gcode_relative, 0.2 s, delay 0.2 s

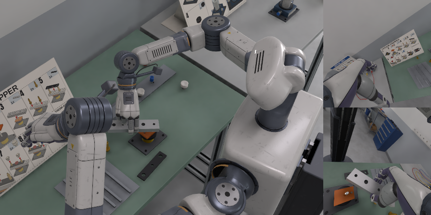R 485 -68 148, 1 0 -100, -58 81 0, 34, tips 15 23 124, 23 71 125, 6 72 125, -10 42 56, -22 42 51. L 433 341 547, 0 0 -100, -100 0 0, 96, tips 15 12 123, 21 -106 124, 4 -106 125, -13 -107 122, -28 -104 102. Base. Camera -26 794 1435, 27 -58 -76, -87 -49 6

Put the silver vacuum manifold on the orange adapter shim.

T1 G91 G1 X-10.0 Y-28.6 Z-1.6 A-0.2 B0.1 C13.7 S19.1
